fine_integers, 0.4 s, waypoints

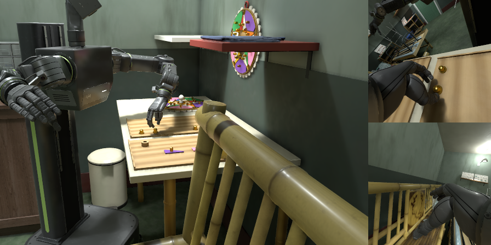R 390 -577 258, 72 1 -69, 53 -65 54, 81, tips 13 -10 103, 18 89 104, 3 90 105, -11 90 102, -24 88 86. L 329 108 47, 0 -1 -100, 23 97 -1, 34, tips 12 -16 104, 20 -63 105, 5 -63 105, -8 -34 56, -18 -33 50. Base. Camera 815 -1084 437, -27 92 -29, 96 29 1
39045,-57668,25789,23863,11017,10208,8060,1254,-1038,10328,1774,8904,10425,332,8966,10526,-1054,8995,10216,-2366,8788,8574,32905,10797,4702,3654,31168,-97,3412,1232,-1603,10411,1995,-6261,10515,547,-6289,10499,-834,-3378,5569,-1803,-3268,4978,0,0,0

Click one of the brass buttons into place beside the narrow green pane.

39048,-57670,25788,23857,11018,10206,8060,1252,-1034,10330,1776,8898,10428,330,8961,10529,-1056,8989,10218,-2367,8783,8577,33199,10492,2715,3791,31164,-88,2160,1238,-2159,10413,1996,-5479,10517,546,-5436,10505,-837,-3383,5578,-1800,-3267,5021,1,0,-4
